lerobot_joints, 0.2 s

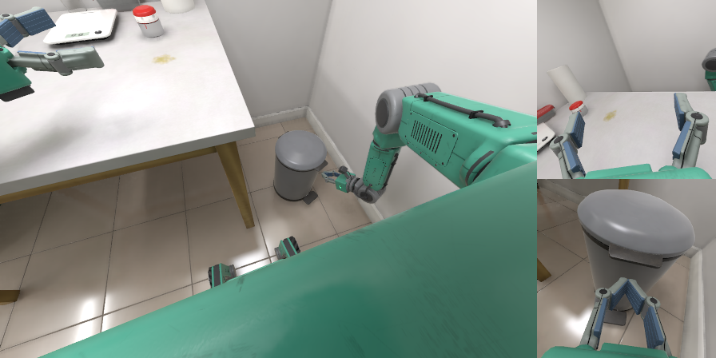R joints 71 24 -5 85 135 -78 1, 437 -422 320, 80 33 -50, 37 -93 0, 0. L joints 142 49 31 125 101 -24 0, 514 145 906, 53 -84 -7, -84 -52 -13, 116. Torso joints 41. Base. Camera 106 -23 1028, 48 -17 -86, -34 -94 0
{"right_j1.pos": 71.4, "right_j2.pos": 23.9, "right_j3.pos": -5.5, "right_j4.pos": 84.6, "right_j5.pos": 135.2, "right_j6.pos": -77.9, "right_j7.pos": 0.9, "right_grip.pos": 0, "left_j1.pos": 142.1, "left_j2.pos": 49.3, "left_j3.pos": 31.3, "left_j4.pos": 125.1, "left_j5.pos": 100.7, "left_j6.pos": -24.4, "left_j7.pos": 0.3, "left_grip.pos": 100, "t1.pos": 40.6, "forward.pos": 0.0, "left.pos": 0.0, "turn_left.pos": 0.0}

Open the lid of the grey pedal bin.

{"right_j1.pos": 72.5, "right_j2.pos": 23.3, "right_j3.pos": -5.0, "right_j4.pos": 84.3, "right_j5.pos": 135.6, "right_j6.pos": -76.1, "right_j7.pos": 1.2, "right_grip.pos": 0, "left_j1.pos": 142.1, "left_j2.pos": 49.4, "left_j3.pos": 31.3, "left_j4.pos": 125.1, "left_j5.pos": 100.7, "left_j6.pos": -24.4, "left_j7.pos": 0.2, "left_grip.pos": 100, "t1.pos": 40.7, "forward.pos": 0.1, "left.pos": 0.1, "turn_left.pos": 0.0}
